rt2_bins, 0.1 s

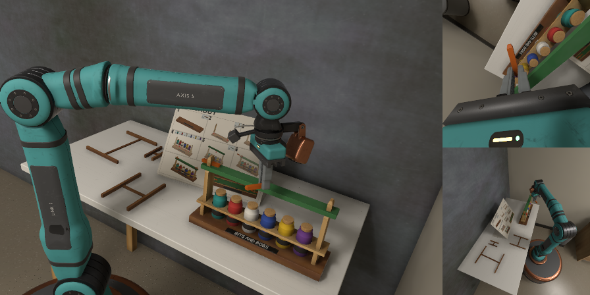R 317 -428 256, 1 -8 -100, 63 77 -6, 9. Camera -428 -718 735, 78 45 -44, 54 -84 10

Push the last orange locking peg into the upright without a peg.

0 132 109 128 131 128 114 255
